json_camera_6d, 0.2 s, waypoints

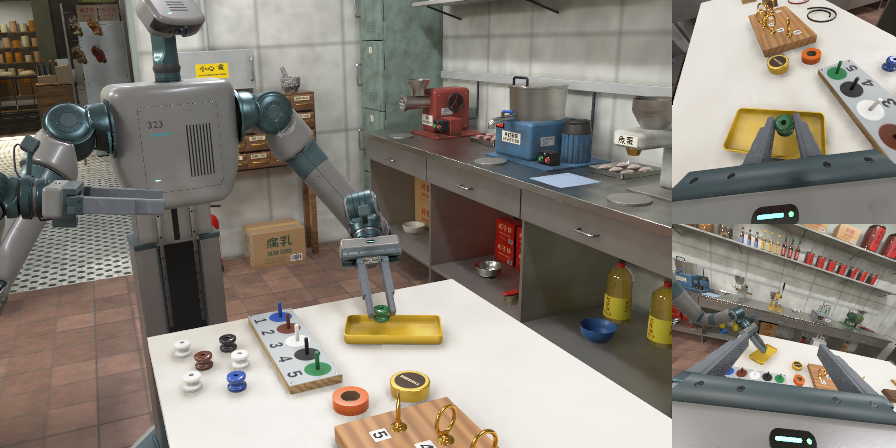R -300 -37 1059, 96 3 29, 29 16 -95, 128. L 94 178 1312, 14 84 -53, -99 9 -12, 34. Camera 1456, -4 -96 -29
{"right": {"position": [-0.300, -0.037, 1.059], "rotation": [0.069, -0.988, -0.141, 0.286, 0.155, -0.946], "gripper": 0.128}, "left": {"position": [0.094, 0.178, 1.312], "rotation": [0.057, -0.539, -0.840, -0.989, 0.085, -0.122], "gripper": 0.034}}

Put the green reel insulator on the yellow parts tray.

{"right": {"position": [-0.300, -0.037, 1.059], "rotation": [0.069, -0.988, -0.140, 0.286, 0.154, -0.946], "gripper": 0.128}, "left": {"position": [0.094, 0.181, 1.313], "rotation": [0.057, -0.539, -0.840, -0.989, 0.085, -0.122], "gripper": 0.020}}
